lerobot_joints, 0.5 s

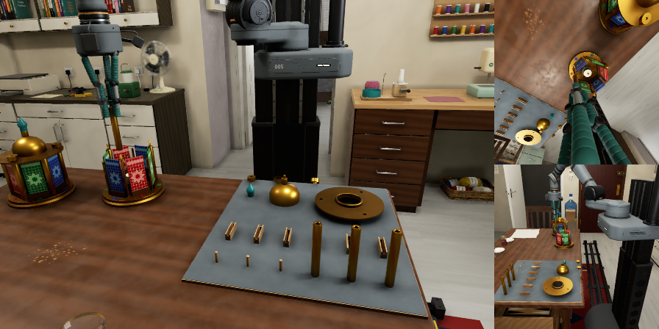R joints 44 11 38 94 -15 57 -53, 406 -437 262, 0 0 -100, -29 -96 0, 14. Torso joints 861. Base. Camera 1176 -21 430, -92 -10 -37, -9 99 -4
{"j1.pos": 43.7, "j2.pos": 11.0, "j3.pos": 37.7, "j4.pos": 93.6, "j5.pos": -15.1, "j6.pos": 56.8, "j7.pos": -53.2, "grip.pos": 11, "t1.pos": 861.4, "forward.pos": 0.0, "left.pos": 0.0, "turn_left.pos": 0.0}

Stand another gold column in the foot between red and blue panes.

{"j1.pos": 42.8, "j2.pos": 12.3, "j3.pos": 44.6, "j4.pos": 95.6, "j5.pos": -11.9, "j6.pos": 46.1, "j7.pos": -50.6, "grip.pos": 0, "t1.pos": 861.3, "forward.pos": 0.0, "left.pos": -0.2, "turn_left.pos": 0.0}
